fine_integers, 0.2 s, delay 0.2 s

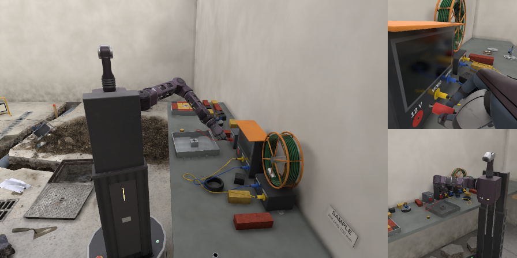R -101 -624 125, -25 -59 -77, -96 23 13, 4, tips 15 27 105, 13 48 106, 6 37 53, -8 36 47, -18 35 43. Base. Camera -1177 49 776, 83 -35 -43, -37 -93 4
-10143,-62378,12525,15929,-19151,4229,368,1480,2667,10459,1324,4844,10569,560,3746,5287,-827,3578,4744,-1838,3526,4297,0,0,0

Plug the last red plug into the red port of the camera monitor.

-13052,-65251,5929,15507,-19391,3960,0,1625,4308,9911,1620,3193,9913,554,3696,5354,-835,3557,4765,-1809,3512,4311,-2,-13,-1
